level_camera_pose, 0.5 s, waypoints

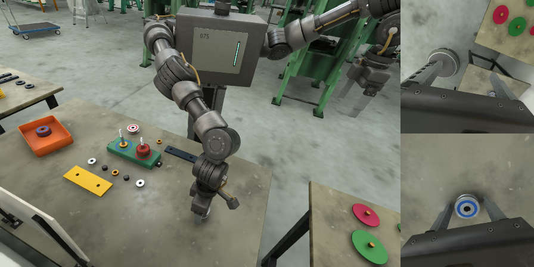R 65 596 313, 0 100 0, -37 0 -93, 72. L 490 274 518, 0 100 0, -27 0 -96, 110. Base. Camera 612, 6 65 76, 100 -10 0
R516649328500600500463500407072 L623569379500600500473500404110 B500500500

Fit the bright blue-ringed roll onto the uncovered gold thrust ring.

R516649328500600500463500407041
